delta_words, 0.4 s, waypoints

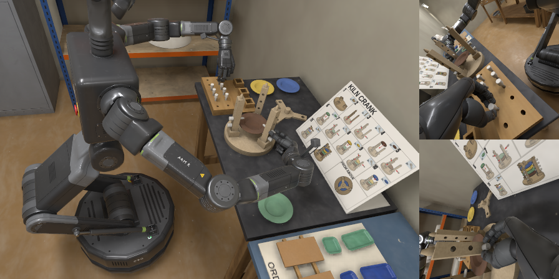R 333 756 765, -62 3 78, 69 50 53, 14, tips 14 32 125, 24 60 125, 6 62 125, -10 43 56, -22 41 51. L 140 797 1163, 0 100 0, -15 0 99, 9, tips 15 -34 125, 24 -58 126, 6 -58 126, -10 -40 66, -22 -39 59. Base. Camera 1669, 8 73 68, 99 -11 0

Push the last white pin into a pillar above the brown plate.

R right 6 up 1 near 7 open 6t500497500i500504500m500502500r500498506l501498505 L up 12 tipaway 0 close 9t501489497i499504498m500504498r500500495l501499497 B500500500
